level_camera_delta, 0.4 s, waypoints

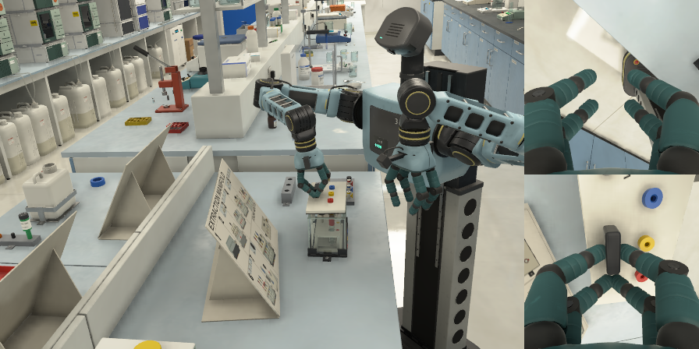R 110 623 1325, 16 99 -2, 97 -16 -18, 7, tips 19 -11 129, 19 12 131, -19 5 130, -19 -5 130. L 275 481 937, 0 100 0, -50 0 86, 30, tips 19 23 131, 19 -23 131, -19 -23 131, -19 23 131. Base. Camera 798, -3 39 92, 100 7 0

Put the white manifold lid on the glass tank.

R499514500500500500493t500519491i499462472m500468476r500532476 L500500500500500500501t500500500i500500500m500500500r500500500 B500500500
